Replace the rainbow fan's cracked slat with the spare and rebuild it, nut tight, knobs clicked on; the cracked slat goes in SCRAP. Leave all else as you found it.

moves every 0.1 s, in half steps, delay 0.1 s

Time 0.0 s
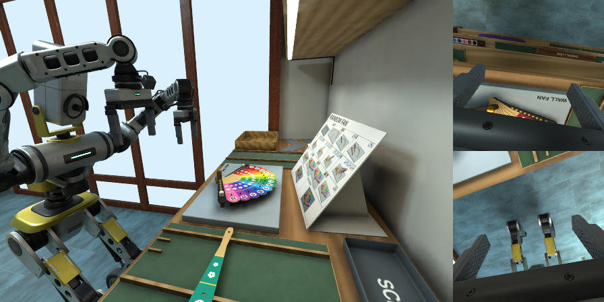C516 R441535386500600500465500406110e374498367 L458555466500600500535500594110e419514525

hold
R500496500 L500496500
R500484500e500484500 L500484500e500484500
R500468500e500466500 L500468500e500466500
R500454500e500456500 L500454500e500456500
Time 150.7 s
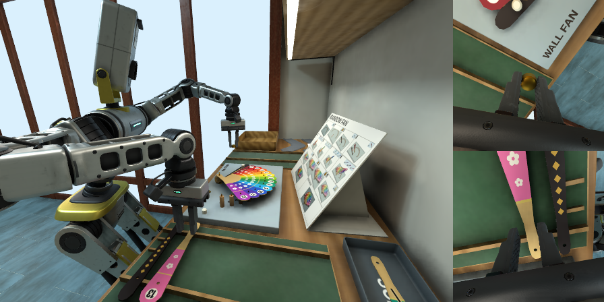C516 R476587357500600500403500525024e424529307 L507571493500600500400500498019e450500535

hold
R500500500
R500508500500502500500
R502522501
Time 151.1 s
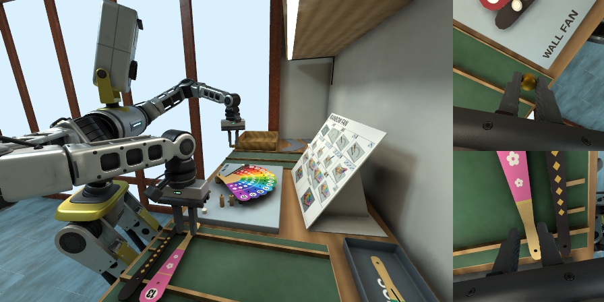C516 R476588357500600500403500525024e424529307 L507571493500600500400500498019e450500535

R502528501
R500522500
R500514500
hold
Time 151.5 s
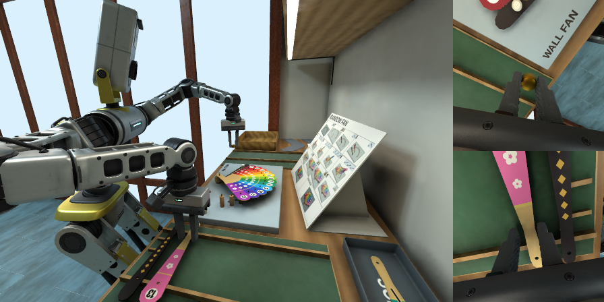C516 R476593357500600500403500525024e424530307 L507571493500600500400500498019e450500535

hold
R500500500500500500476
hold
hold
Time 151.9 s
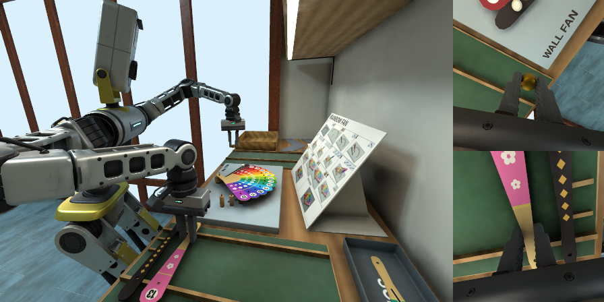C516 R476593357500600500403500525015e424530307 L507571493500600500400500498019e450500535

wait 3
R500478500
R500454500
R501428508
R505418522500498500500
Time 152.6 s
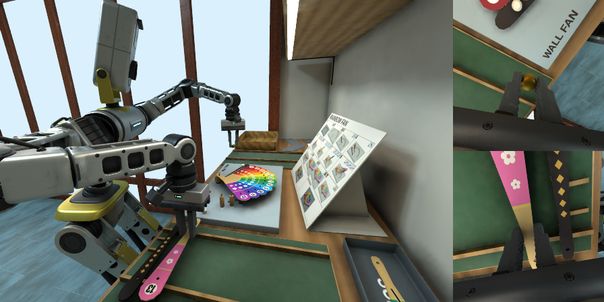C516 R476586357500600500403500526015e424529307 L507571493500600500400500498019e450500535

R514430551500490500500
R523452578499480502500
R528476597500476503500e596436547
R530492604502476501500
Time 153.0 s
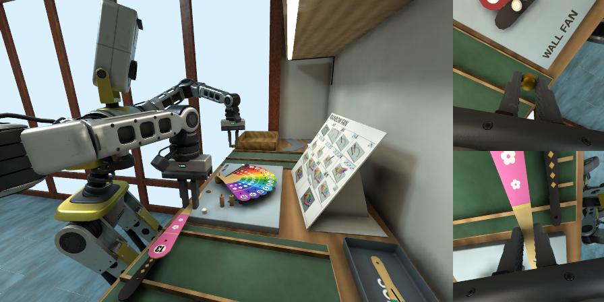C516 R479573369500600499401500516015e439518313 L507571493500600500400500498019e450500535

R530500604501478498500
R529502605501478498500
R530502607501476498500
R530500607503476500500
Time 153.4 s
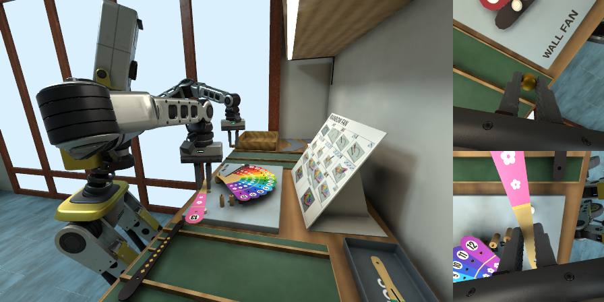C516 R485573392500600499400500499015e459510329 L507571493500600500400500498019e450500535

R531502605503478500500e567480591
R530502604501478498500
R528502600500478500500
R526508590500478500500
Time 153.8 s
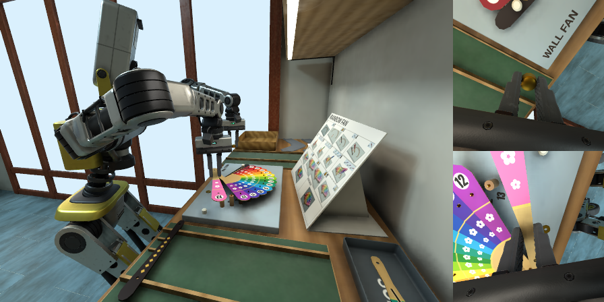C516 R491573414500600499402500482015e472507349 L507571493500600500400500498019e450500535

R519522561501486498500
R511532530501494498500
R505530510
R502522501
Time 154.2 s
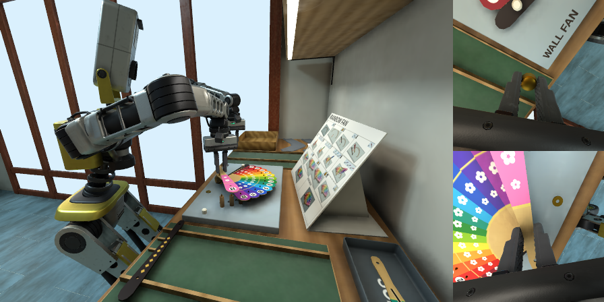C516 R495578426500600499404500474015e476510357 L507571493500600500400500498019e450500535

hold
hold
R500500500
hold
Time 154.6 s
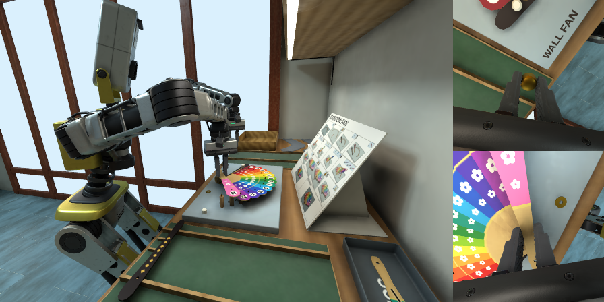C516 R495580426500600500404500474015e476511357 L507571493500600500400500498019e450500535

hold
R500502500
R500504500
R500508500
R500510500
R500512500
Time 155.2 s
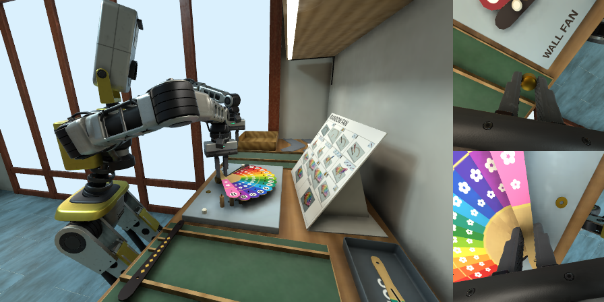C516 R495581426500600500404500474015e477512357 L507571493500600500400500498019e450500535

R500512500
R500512500
R500510500
R500506500
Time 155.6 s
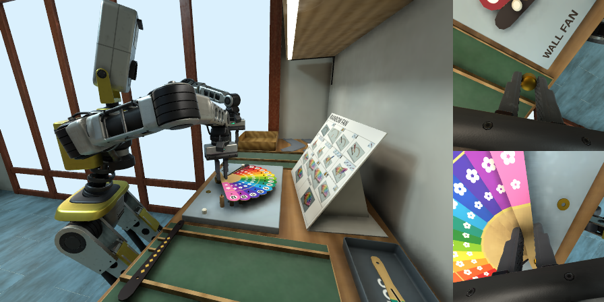C516 R495584426500600500404500474015e477513358 L507571493500600500400500498019e450500535

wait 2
R498500499500500500510
R500500500500500500509
hold
R500500500
hold
